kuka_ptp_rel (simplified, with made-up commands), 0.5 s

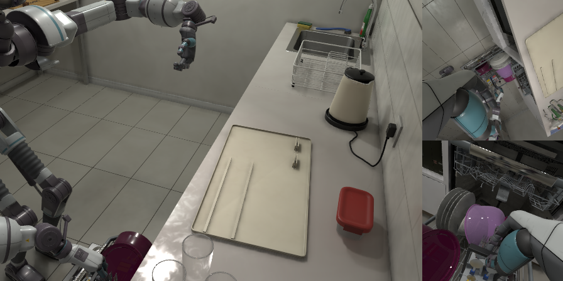R joints 61 56 -74 108 15 -39 72, 592 -190 528, -3 21 -98, 99 13 -1, 8, tips 22 44 153, 33 71 155, 6 73 154. L joints 90 93 -51 105 143 -77 109, 588 412 1139, 16 -99 0, -1 0 100, 29, tips 22 -34 153, 30 -82 155, 6 -83 154. Torso joints 378. Base. Camera 1258 -817 1699, -32 77 -56, 90 42 7

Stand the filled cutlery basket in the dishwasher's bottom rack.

R: PTP_REL {A1 -1.69, A2 -2.08, A3 0.10, A4 -4.04, A5 -2.11, A6 2.44, A7 0.39}
R: GRIP(0.0)
L: GRIP(28.7)
